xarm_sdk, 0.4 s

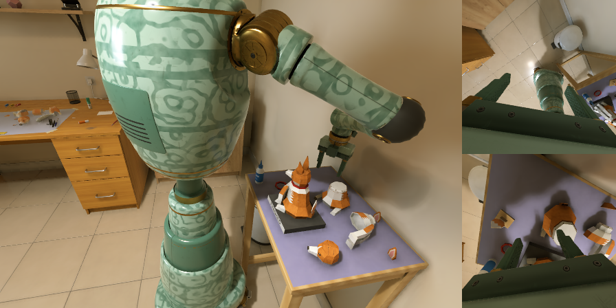R 347 -406 125, 1 0 -100, -13 -99 0, 69. L 454 242 365, 0 0 -100, 0 -100 0, 110. Base. Camera -434 -483 606, 70 48 -53, 58 -81 3
right.set_servo_cartesian([347.3, -405.6, 125.0, -179.8, -0.4, -7.6])
right.set_gripper_position(534)
left.set_servo_cartesian([454.3, 241.6, 365.0, -180.0, 0.1, 0.0])
left.set_gripper_position(850)
base.move(0.0, 0.0, 0.0)

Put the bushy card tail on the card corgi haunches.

right.set_servo_cartesian([382.2, -327.8, 113.6, -179.9, -0.3, 22.0])
left.set_servo_cartesian([454.6, 241.5, 365.1, -180.0, 0.0, 0.0])
base.move(-0.1, -0.2, 0.0)
